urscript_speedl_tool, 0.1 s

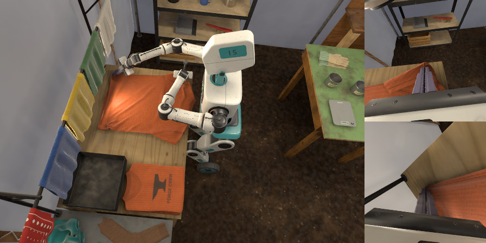R -423 1480 1139, -70 71 6, 49 53 -69, 2. L 88 1450 1139, 5 76 65, 100 -2 -6, 3. Base. Camera 2304, 5 89 45, 100 -6 0

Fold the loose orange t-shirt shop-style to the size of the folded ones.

speedl(in_tool([0.000, 0.000, 0.000, 0.00, 0.00, 0.00]), a=5) # right
rq_move(254) # right
speedl(in_tool([0.000, 0.000, 0.000, 0.00, 0.00, 0.00]), a=5) # left
rq_move(255) # left
set_base([0.000, 0.000, 0.00])
